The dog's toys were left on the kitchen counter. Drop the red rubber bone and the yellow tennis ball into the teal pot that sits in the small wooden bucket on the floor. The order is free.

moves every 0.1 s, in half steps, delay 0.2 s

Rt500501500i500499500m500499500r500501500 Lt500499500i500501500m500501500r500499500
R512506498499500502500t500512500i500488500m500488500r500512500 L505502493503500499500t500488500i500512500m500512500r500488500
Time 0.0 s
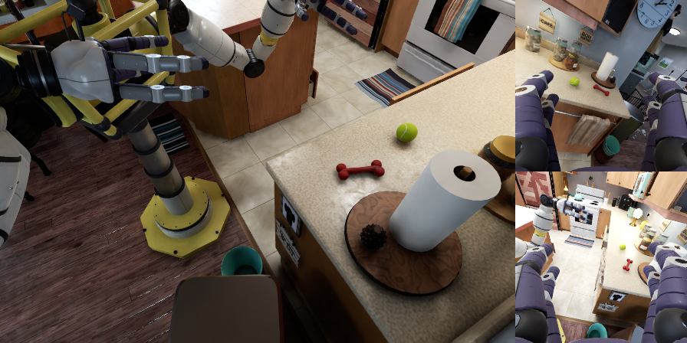C553 R447589394582529550556480420202t529383735i529616735m471616735r471384735e338635266 L560617503534507406416458467202t529617735i529383734m471383734r471617734e479717595

R528514495500502506500 L515506480507502499500i500512500m500512500r500488500
R549526492500504511500t500510499i500490499m500490499r500511499 L527510468513502499500t500490500i500511500m500511500r500489500
R562534491499504513500t500506499i500490499m500490499r500510499 L532514459518502499500t500494500i500511500m500511500r500489500
R575540488498506514500t500505500i500489500m500489500r500511500 L538518451520500498500t500495500i500511500m500511500r500489500
R584544486497508516500t500506500i500488500m500488500r500512500 L542524446521500496500t500495500i500511500m500511500r500489500e542452504
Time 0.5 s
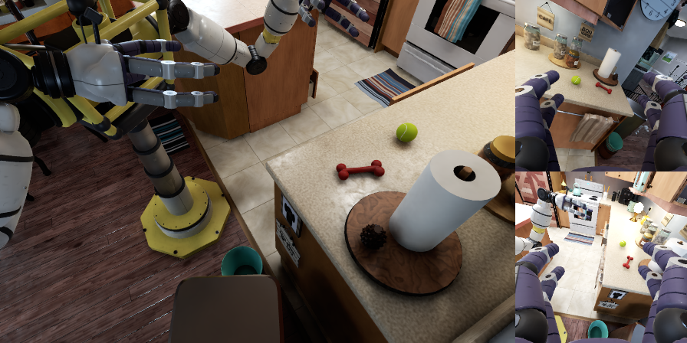C553 R456595392580535548556483419177t529398734i529600735m471600735r471400734e345636268 L564620496532515407415462464177t529602735i529399735m471399735r471601735e485710597

R588548487497508516500t500508500i500488500m500488500r500512500 L545526445521500496500t500493500i500511500m500511500r500489500e543454496
R590550488497508516500t500508500i500488500m500488500r500512500 L546528443521500496500t500492500i500511500m500511500r500489500e541456491
R588548487498510514500t500508500i500488500m500488500r500512500 L541528444519500495500t500491500i500511500m500511500r500489500e538458488
R592548489499512513500t500508500i500488500m500488500r500512500 L542530442520500493500t500491500i500511500m500511500r500489500e538462481
R592550489497512512500t500509500i500488500m500488500r500512500 L544532442519498495500t500491500i500511500m500511500r500489500e537466474
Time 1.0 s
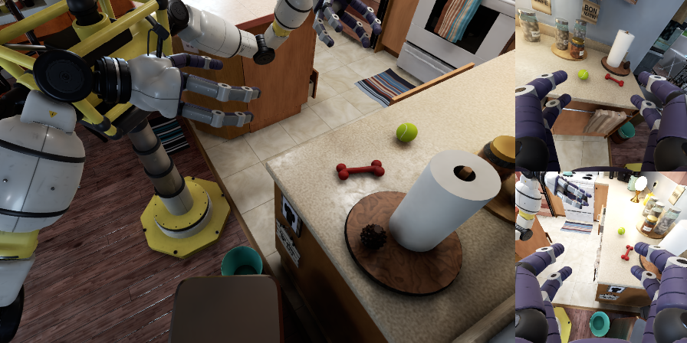C553 R480608389576549543553491416146t529410734i529581734m471581734r471419734e362636273 L576628481531533411413473459148t529591735i529417735m471417735r471583735e497697597

R592550489498510510500t500510500i500488500m500488500r500512500 L545530441518498494500t500491500i500512500m500512500r500488500e535470467
R591548490499512508500t500510500i500488500m500488500r500512500 L543526440516500494500t500491500i500512500m500512500r500488500e533472462
R591552490499512508500t500510500i500488500m500488500r500512500 L542528437516500494500t500491500i500505500m500505500r500495500e533476457
R591550490499512508500t500510500i500488500m500488500r500512500 L543528438513500495500t500490500i500505500m500505500r500495500e531476452
R591550490500512506500t500511500i500488500m500488500r500512500 L542526437512498497500t500490500e529480451
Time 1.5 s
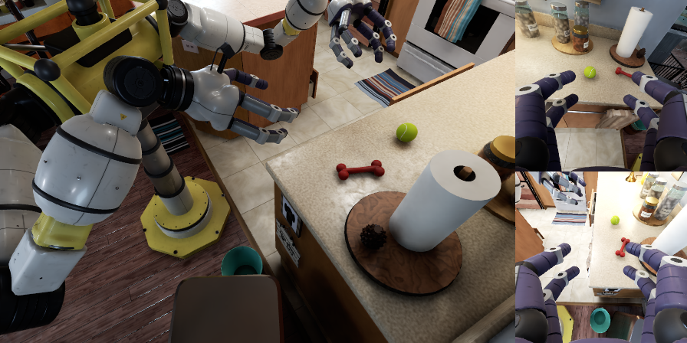C553 R505622386573558536547496412111t529426734i529563734m471562734r471438734e377637281 L588636465532547418411484457116t529575735i529434735m471434735r471566735e508687587

R590550492500514504500t500512500i500488500m500488500r500512500 L543524438512498497500t500498500i500501500m500501500r500499500e529478447
R591554495498514504500t500512500i500488500m500488500r500512500 L542526435512498497500t500495499i500512499m500512499r500488499e528480444
R589552494499514502500t500512500i500495500m500495500r500505500 L542526437512498497500t500495500i500501500m500501500r500499500e523480445
R587552495500512500500t500512500i500495500m500495500r500505500 L539526438512498497500t500490499i500512499m500512499r500488499e521480444
R585550494500512500500t500512500 L539526438510498498500t500498500i500495500m500495500r500505500e520482443
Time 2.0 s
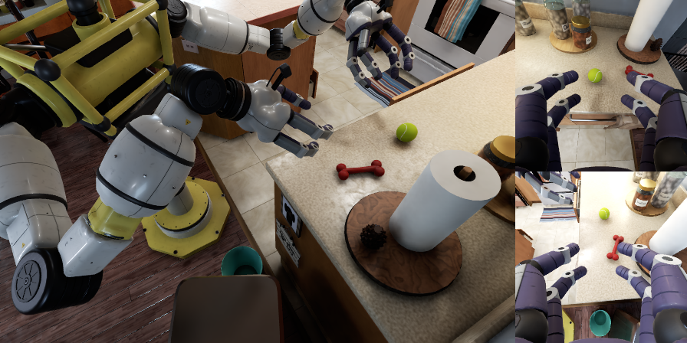C553 R530637384571564529538499408075t529445734i529546735m471546735r471455734e392639291 L600645448532557425411492456097t529565734i529442734m471442734r471558734e516680572

R587556495500514500500t500502500i500494499m500494499r500506499 L538530436510498498500e517486440
R588558498500514500500t500509498i500482496m500482496r500517496 L538534436510496498500
R583558498499514497500t500504499i500495499m500495499r500505499 L535534439508496497500
R577556498499514497500t500512498i500489498m500489498r500511498 L530534443506498496500
R565552499499512497500t500499501i500510502m500510502r500490502e529516534 L528534453506498496500
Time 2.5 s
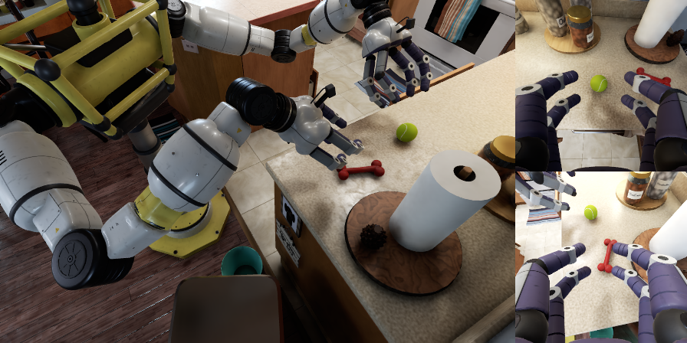C553 R554653382572566522529500404048t529459733i529532732m471532732r471467732e404643303 L611653431532565431411496455099t529562734i529437734m471437734r471563734e521674555

R548540499499510497500i500510502m500510502r500490502e519510523 L521528465
R533528499500508496500 L511520474502498496500
R522518500t500498501 L506514485
hold
R500498500501502498500
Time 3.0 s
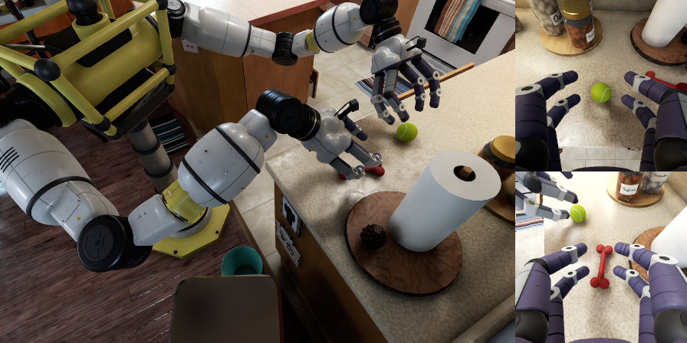C553 R566663382573566517522500402059t529458734i529542734m471542734r471458734e410646310 L616660422534567434411500454100t529562734i529437734m471437734r471563734e522673548

hold
Rt500502500i500499500m500499500r500501500 Lt500499500i500501500m500501500r500499500
R508514501t500506500i500496500m500496500r500504500 L505516493t500495500i500505500m500505500r500495500
R518534503 L510534482
R529554503500502500500t500505500i500496500m500496500r500504500 L513552473t500495500i500505500m500505500r500495500e493522482
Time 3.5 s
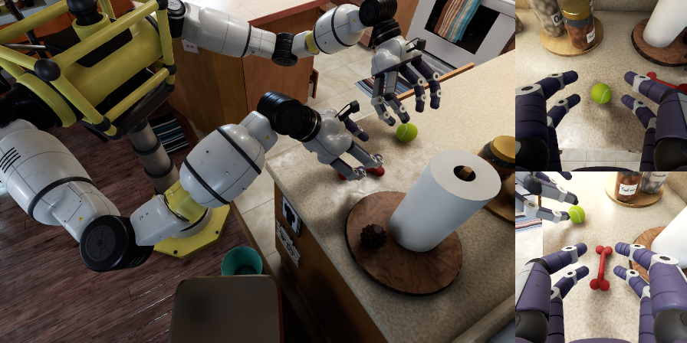C553 R567664382573566516521500402056t529460735i529541734m471541734r471459734e410647310 L616661422534566434411500454097t529561734i529438734m471438734r471561734e522674548

R531562504500504500500t500504500i500496500m500496500r500504500 L516560468t500499500i500501500m500501500r500499500e490526478
R526550506i500496500m500496500r500504500 L512550472t500493499i500511499m500511499r500489499e490522483
R518534503t500503499 L510534482t500499500i500501500m500501500r500499500
R508520501t500509497i500489497m500489497r500511497 L504518491t500492499i500511499m500511499r500489499
R502508501t500503499i500497499m500497499r500503499 Lt500502501i500497501m500497501r500503501
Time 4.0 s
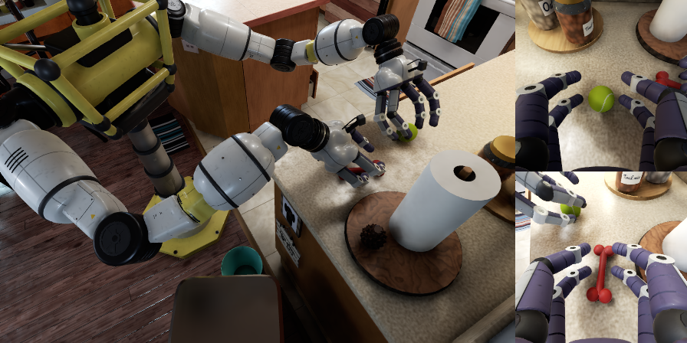C553 R574677383573566515520500402043t529467734i529535734m471535734r471465734e413653315 L620674415534567433411500454080t529553734i529448734m471448734r471552734e520678543

Rt500497501i500501501m500501501r500499501
hold
Lt500499500i500501500m500501500r500499500
Lt500487500i500512500m500512500r500488500
L500498500
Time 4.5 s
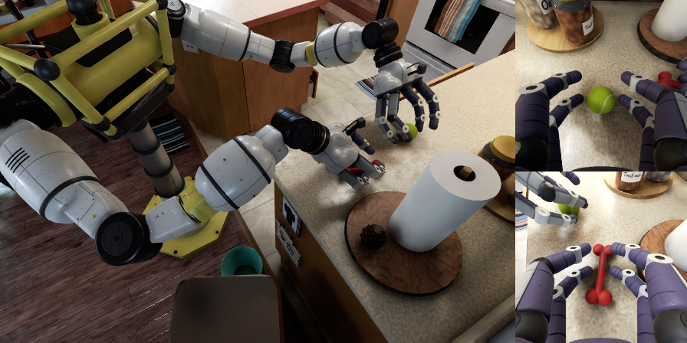C553 R574678383574566515520500402041t529467734i529533734m471533734r471467734e413654315 L620675415534566434411500454084t529555735i529445735m471445735r471554735e520679543

Lt500487500i500513500m500513500r500487500
Lt500496499i500506499m500506499r500494499
Lt500490496i500515495m500517495r500483495
Lt500484494i500524492m500528491r500472491
Lt500484495i500523492m500530490r500470490
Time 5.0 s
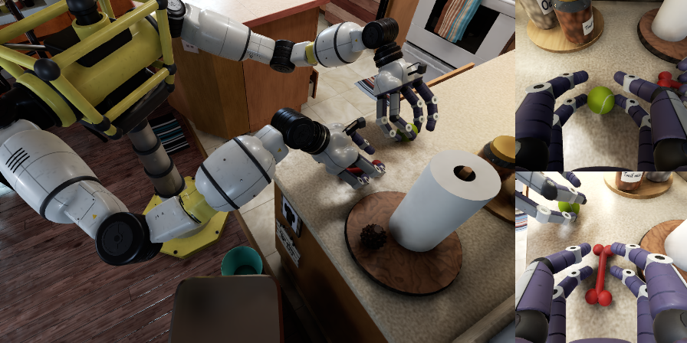C553 R574678383574566515520500402041t529467734i529533734m471533734r471467734e413654315 L620675415534566434411500454049t529537733i529463733m471457735r471543735e520679543

Lt500492498i500512496m500527492r500473492
Rm500492500r500508500 Lt500513505i500481507m500503501r500497501
hold
Rm500492500r500508500 Li500483506
Rm500491499r500509499 Lm500503500r500497500
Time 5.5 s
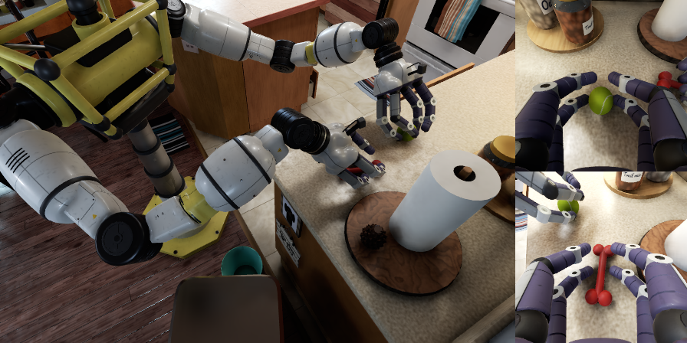C553 R574678383574566515520500402041t529467734i529533734m471528735r471472735e413653315 L620675415534566433411500454042t529535733i529467733m471460735r471540735e520679543

Rm500490498r500510498 Lm500504500r500496500
Rm500490498r500510498
Rm500490498r500510498 Lm500505499
Rm500490498 Lm500505499r500495499
hold
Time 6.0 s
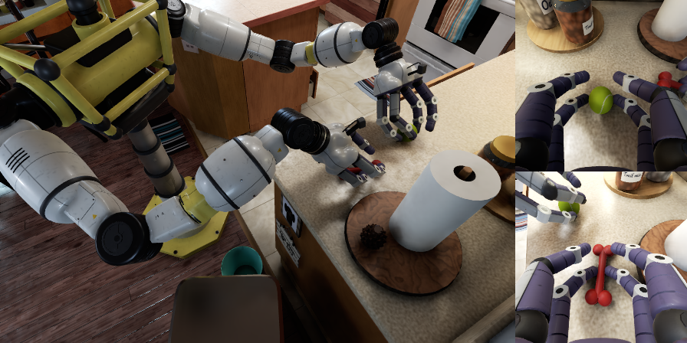C553 R574678383574566515520500402041t529467734i529533734m471520734r471481734e413653315 L620675415534566433411500454049t529537734i529463734m471460736r471540736e520679543

Rr500509497 Lm500506499r500494499
hold
Lr500493498
Lm500507498
R500496500 L500494500
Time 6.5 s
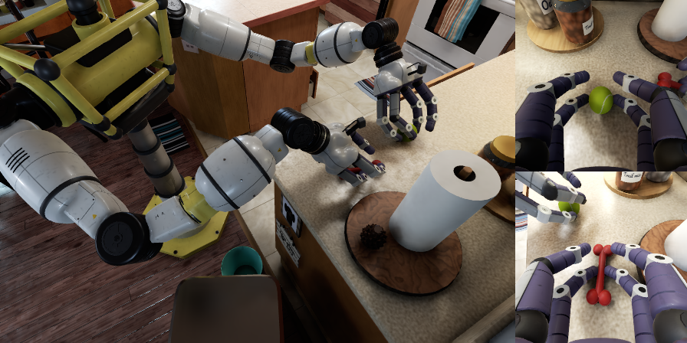C553 R574678383574566515520500402041t529467734i529533734m471519735r471481735e413653315 L620675415534566433411500454049t529537734i529463734m471460735r471540736e520679543

R500484500 L500482500r500493498
R498464499 L497464501m500507498
R491440496e503464493 L490444504
R482434492e497462486 L482436507r500493498
R472440488e488468477 L472440510m500508498
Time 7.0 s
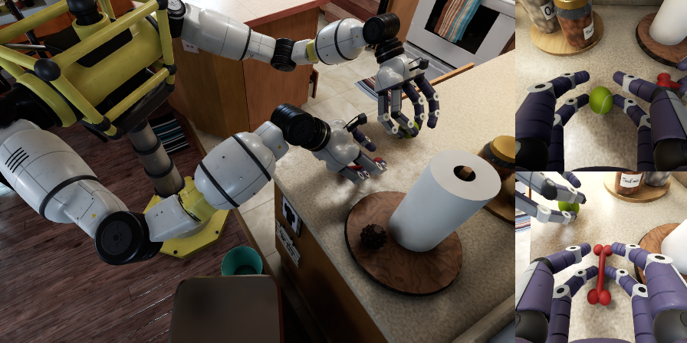C553 R574671383574566515520500402041t529467734i529533734m471519735r471482734e413650315 L619668415535566433411500454049t529537734i529463734m471461735r471539735e521676543

R472462488 L473462508
R486482492 L486482503r500493497
R498496499500500500500
Lr500492498
Lm500508497
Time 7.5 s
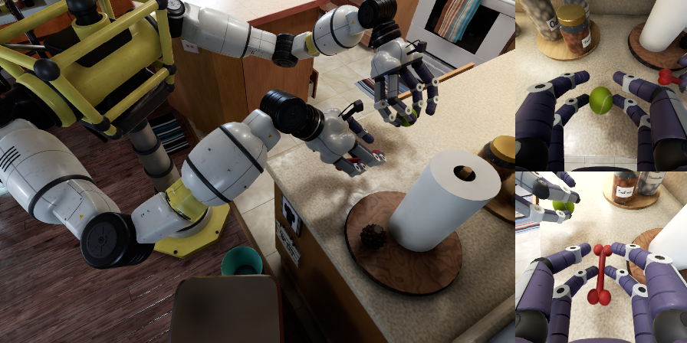C553 R569662381574566515519500402041t529467734i529533734m471519735r471482734e411645311 L614659416535566434411500454049t529538734i529463734m471461735r471538734e522673544

hold
hold
hold
Lr500492499
R500498500 Lm500507499
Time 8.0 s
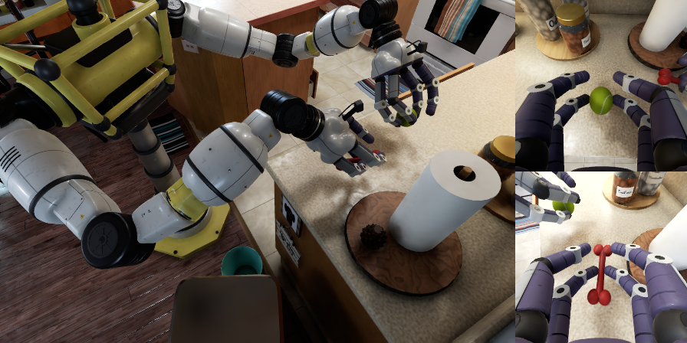C553 R569662381574566515519500402041t529467734i529533734m471519735r471482734e411645311 L614659417534566434411500454049t529538734i529463734m471462734r471538734e522673544

hold
hold
hold
R482494492 L484502508502502501500
R459490483499500502500 L465504516502504501500
